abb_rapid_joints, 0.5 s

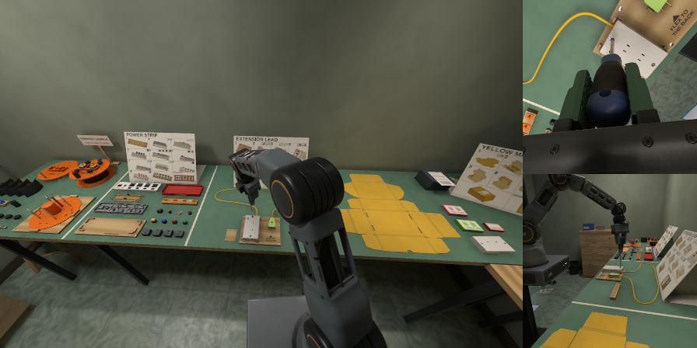R joints -24 29 91 -12 58 -94, 527 175 201, 9 -14 -99, -82 -57 0, 31. Torso joints 508. Base. Camera 24 161 745, 75 -4 -65, -6 -100 0
MoveAbsJ [-24.2,29.5,91.3,-11.5,58.2,-94.3], vmax, fine, tool0;
g_MoveTo 31.3;
Set_torso [508.5];
Set_base [0.0,0.0,0.0];

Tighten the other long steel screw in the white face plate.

MoveAbsJ [-24.3,30.7,89.7,-11.2,60.4,-83.4], vmax, fine, tool0;
g_MoveTo 21.9;
